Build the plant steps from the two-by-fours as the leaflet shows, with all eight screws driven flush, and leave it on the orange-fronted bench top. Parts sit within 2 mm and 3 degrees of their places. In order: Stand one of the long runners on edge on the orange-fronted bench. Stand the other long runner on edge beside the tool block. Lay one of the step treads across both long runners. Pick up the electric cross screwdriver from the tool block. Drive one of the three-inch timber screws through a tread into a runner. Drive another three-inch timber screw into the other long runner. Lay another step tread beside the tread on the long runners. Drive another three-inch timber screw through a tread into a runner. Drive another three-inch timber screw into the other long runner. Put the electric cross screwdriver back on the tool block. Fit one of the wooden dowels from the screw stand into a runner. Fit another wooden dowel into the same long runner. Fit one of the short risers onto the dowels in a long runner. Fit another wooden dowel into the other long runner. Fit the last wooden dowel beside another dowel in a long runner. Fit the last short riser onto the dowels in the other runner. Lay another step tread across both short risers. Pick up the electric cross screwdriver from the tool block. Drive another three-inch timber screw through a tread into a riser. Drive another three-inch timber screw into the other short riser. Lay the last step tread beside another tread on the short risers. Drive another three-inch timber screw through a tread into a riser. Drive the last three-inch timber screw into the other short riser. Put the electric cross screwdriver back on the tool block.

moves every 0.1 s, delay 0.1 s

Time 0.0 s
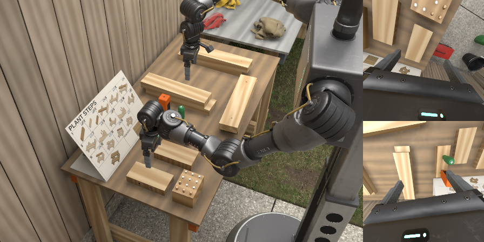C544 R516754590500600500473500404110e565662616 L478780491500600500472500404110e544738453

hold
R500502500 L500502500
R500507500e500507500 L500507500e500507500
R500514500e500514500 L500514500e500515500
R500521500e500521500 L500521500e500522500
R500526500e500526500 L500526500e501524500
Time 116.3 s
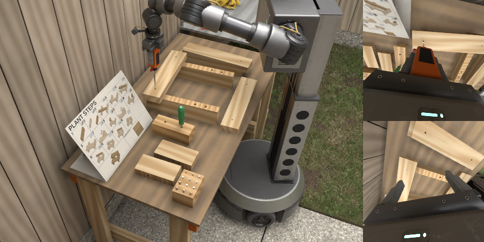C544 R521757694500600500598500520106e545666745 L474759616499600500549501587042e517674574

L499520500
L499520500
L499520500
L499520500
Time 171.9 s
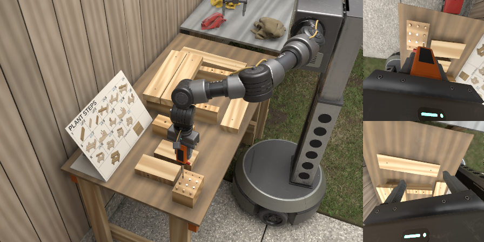C544 R576756717500600500600500494094e612665760 L506778489500600500413500549042e564690488

L501497500
L501492500
L500487500
L500483500
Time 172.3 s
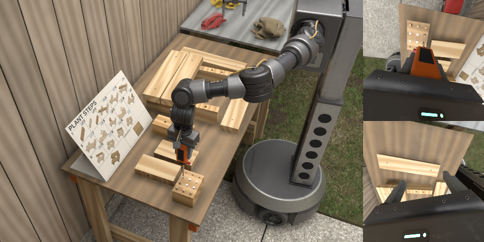C544 R576756717500600500600500494094e612665760 L506777489500600500413500549042e564689488

L501482501
L500481501
L500481500
L500480500
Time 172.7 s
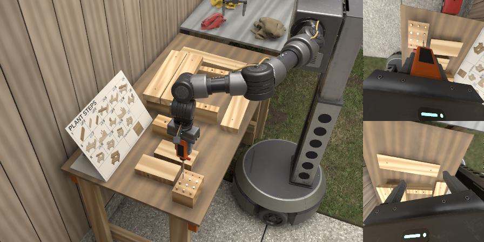C544 R576756717500600500600500494094e612665760 L506771489500600500413500549042e565687488

L500480500
L501480501
L501479501
L501479500
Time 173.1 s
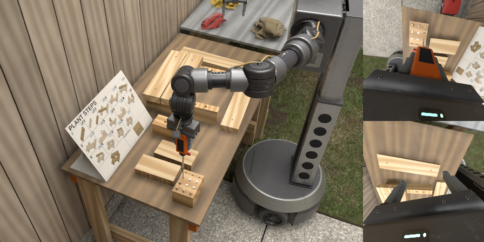C544 R576756717500600500600500494094e612665760 L506763489500600500413500549042e565685488

L500479500
L500482500
L500487501
hold
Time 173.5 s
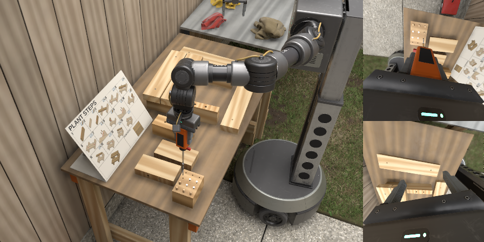C544 R576756717500600500600500494094e612665760 L506756489500600500413500549042e566680488

hold
hold
L497488509
L493478521
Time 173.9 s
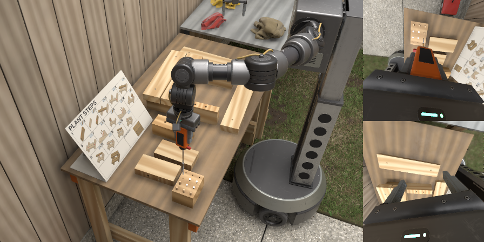C544 R576756717500600500600500494094e612665760 L506756489500600500413500549042e566679489

L485476542e486475521
L480483559
L475488570
L474491573
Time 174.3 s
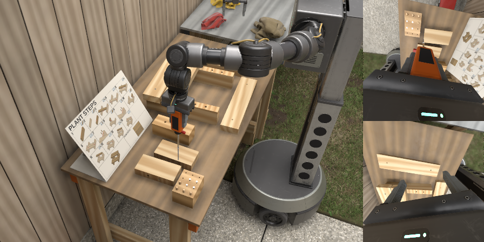C544 R576756717500600501600500494094e612665760 L500748506500600500413500549042e561671496

L474492574
L476493573
L481492574e473490549
L486492577e478485551
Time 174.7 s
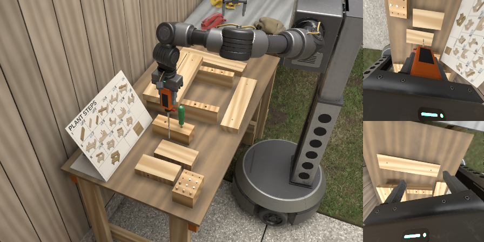C544 R576756717500600501600500494094e612665760 L491746534500600500413500549042e549668512

L494491578e483485549
L500491578e485489546
L506492576e488492544
L510492576e492487547
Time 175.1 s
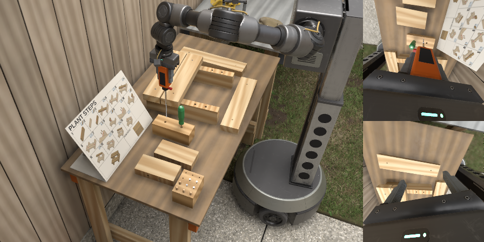C544 R576756717500600500600500494094e612665760 L489743564500600500413500549042e542663531

L511492575e494488550
L511492573e495491550
L511495566e495498546
L509499556e496501541
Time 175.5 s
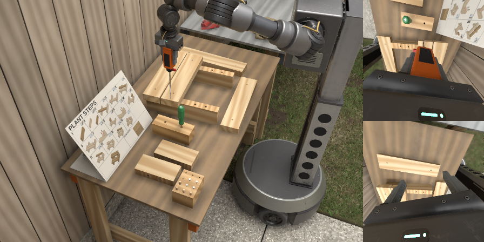C544 R576756717500600500600500494094e612665760 L493741593500600500413500549042e539659550

L506507539e496506529
L504514523e496508517
L502512510
hold
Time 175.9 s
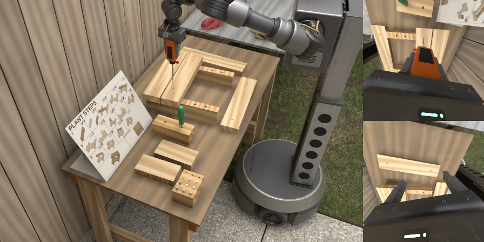C544 R576757717500600500600500494094e612665760 L495744607500600500413500549042e537661563

hold
hold
hold
hold
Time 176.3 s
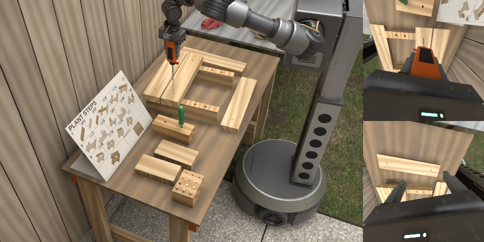C544 R576756717500600500600500494094e612665760 L495745608500600500413500549042e537662563

hold
hold
L501498499
L501498499
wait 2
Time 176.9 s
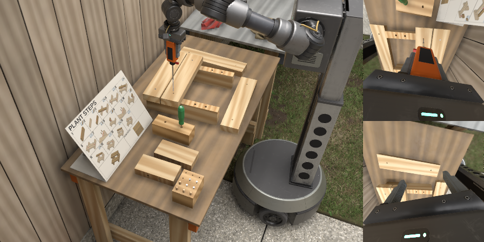C544 R576756717500600500600500494094e612665760 L495745607500600500413500549042e537662563

L500508500
L500517500
L501524500
L500523500
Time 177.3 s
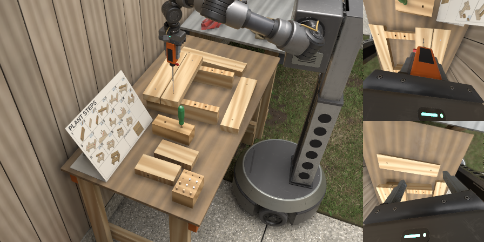C544 R576756717500600500600500494094e612665760 L495748607500600500413500549042e536664563

L500520500
L500516500
L501511500
L501507500
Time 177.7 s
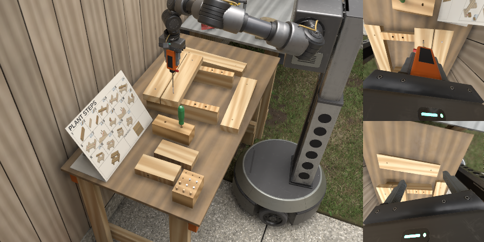C544 R576756717500600500600500494094e612665760 L495756607500600500413500549042e534669562

L501503500
hold
hold
hold
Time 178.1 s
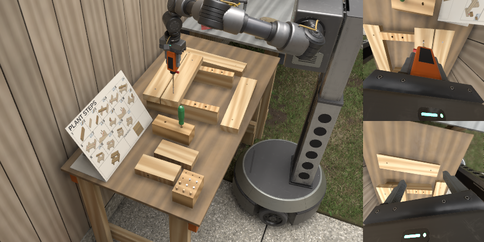C544 R576756717500600500600500494094e612665760 L496758608500600500413500549042e534670562

hold
hold
hold
hold
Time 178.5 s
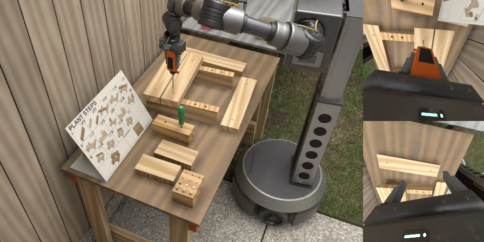C544 R576756717500600500600500494094e612665760 L495758608500600500413500549042e534670562

hold
hold
hold
hold
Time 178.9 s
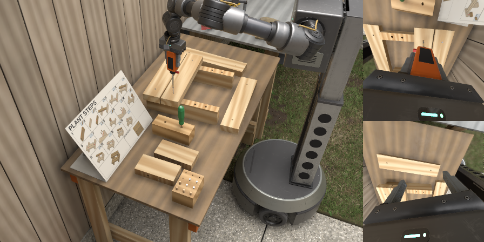C544 R576756717500600500600500494094e612665760 L495758608500600500413500549042e534670562

L500503499
L500506499
L500509499
L501512499
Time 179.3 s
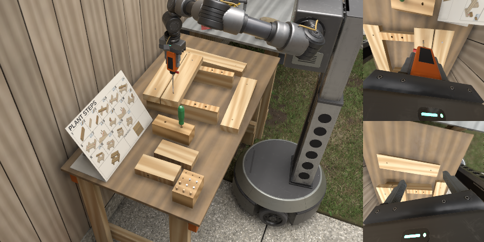C544 R576756717500600500600500494094e612665760 L495758608500600500413500549042e534670562

L500514499
L499517499
L499519498
L499520498
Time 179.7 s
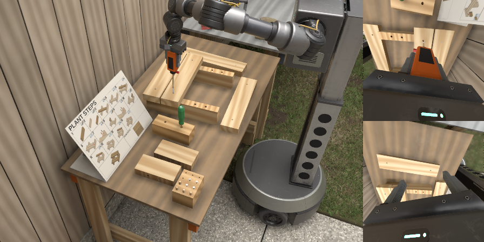C544 R577756717500600500600500494094e612665760 L496758608499600501412499548042e534671562

hold
L499520498
L499521498
hold
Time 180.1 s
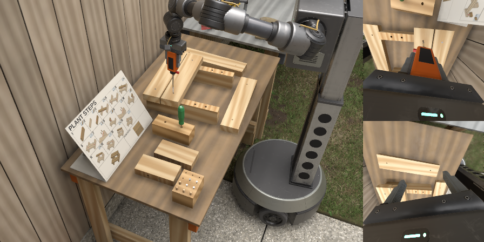C544 R577756717500600500600500494094e612665760 L496758608498600500412499548042e534671562

hold
L499521499
hold
hold
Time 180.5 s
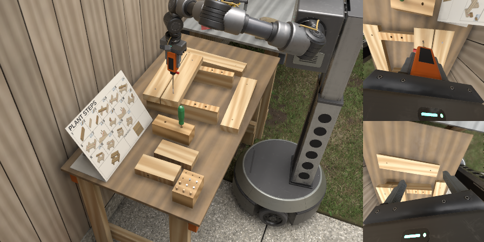C544 R577756717500600500600500494094e612665760 L496759608498600500412499548042e534671562

L499521498
hold
L499521499
hold
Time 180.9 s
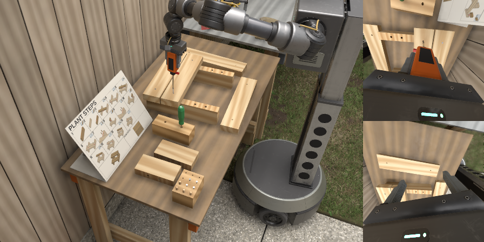C544 R577756717500600500600500494094e612665760 L496759608498600500412499548042e534671562

L498521499
hold
L499521499
L499521499
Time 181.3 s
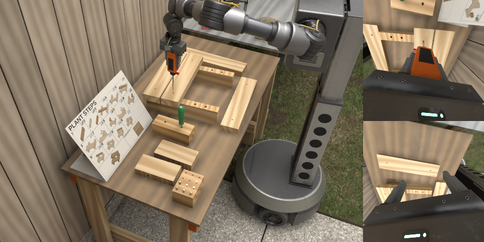C544 R577756717500600500600500494094e612665760 L496760608499600500412499548042e533672563

hold
L499521498
hold
L499521499
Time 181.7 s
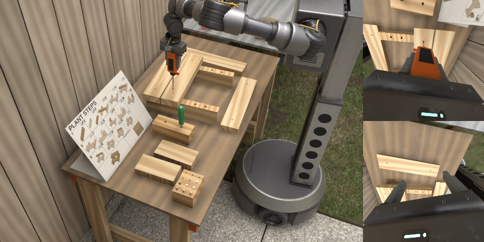C544 R577756717500600500600500494094e612665760 L496760608498600500412499548042e533672563

L499521499
L499521499
L499521499
L499522499
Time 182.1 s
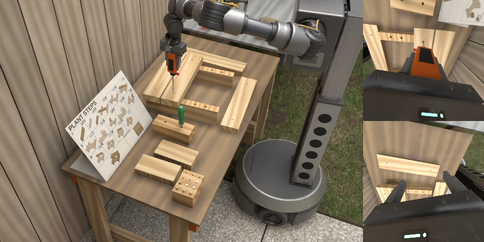C544 R577756717500600500600500494094e612665760 L496760608498600500412499547042e533672563

hold
hold
hold
L498521499
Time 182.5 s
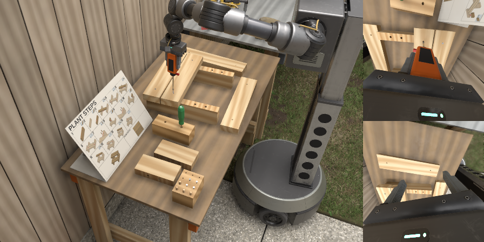C544 R577756717500600500600500494094e612665760 L496761608498600500412499547042e533672563

L499521499
L499521499
L499521499
hold
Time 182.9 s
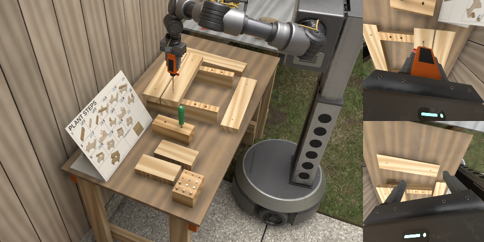C544 R577756717500600500600500494094e612665760 L496761608498600500412499547042e533673563

L499521499
L499522499
hold
hold
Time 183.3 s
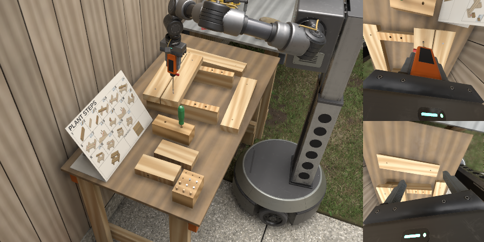C544 R577756717500600500600500494094e612665760 L496761608498600500412499547042e533673563

hold
hold
L499521499
L499521499
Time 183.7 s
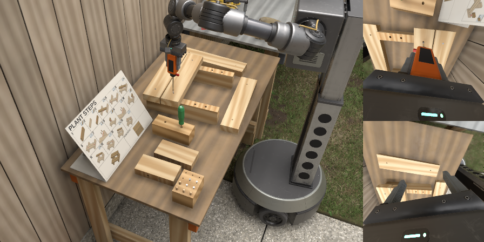C544 R577756717500600500600500494094e612665760 L496762608498600500412499547042e533673563

L499521499
hold
L499521499
L499522499
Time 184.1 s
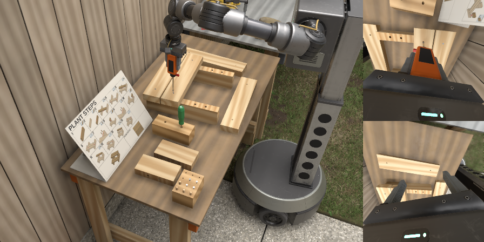C544 R577756717500600500600500494094e612665760 L496762608498600500412499547042e533673563

hold
hold
hold
hold
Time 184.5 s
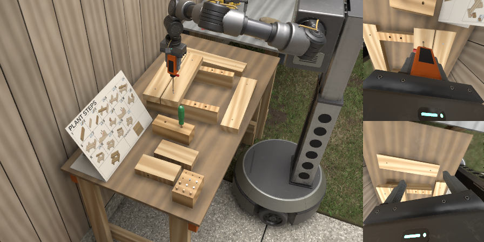C544 R577756717500600500600500494094e612665760 L496763608498600500412499547042e533674563

L499521498
L499522499
hold
hold
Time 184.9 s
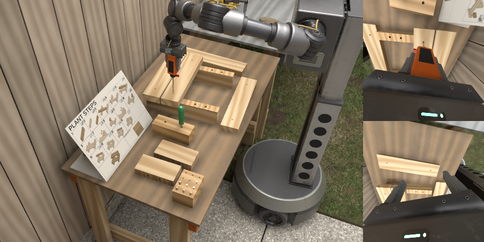C544 R577756717500600500600500494094e612665760 L496763608498600500412499547042e533674562

hold
L499522499
hold
hold
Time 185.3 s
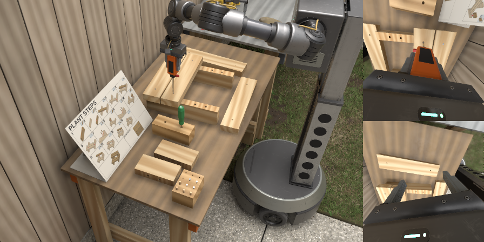C544 R577756717500600500600500494094e612665760 L496763608499600500412499547042e533674563

hold
L499522498
hold
hold
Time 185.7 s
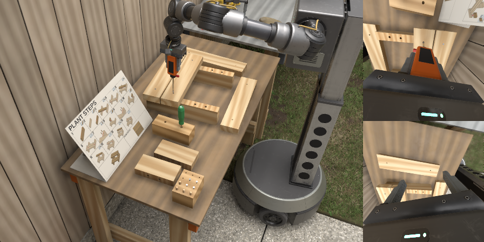C544 R577756717500600500600500494094e612665760 L496764608498600500412499547042e533674563

L499522499
hold
hold
L499522499
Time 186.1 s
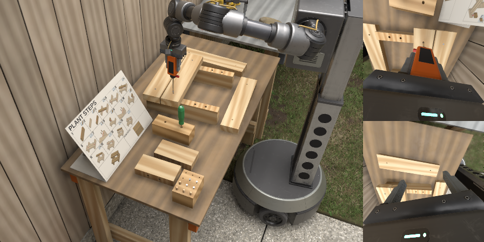C544 R577756717500600500600500494094e612665760 L496764608498600500412499547042e533675563

hold
hold
hold
hold
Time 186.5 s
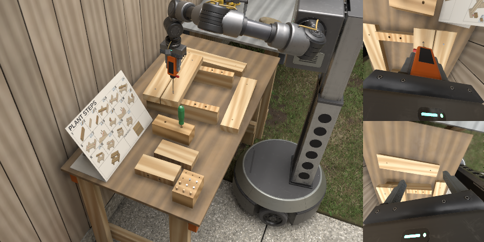C544 R577756717500600500600500494094e612665760 L496764608498600500411499546042e533675563

hold
hold
L499521499
hold
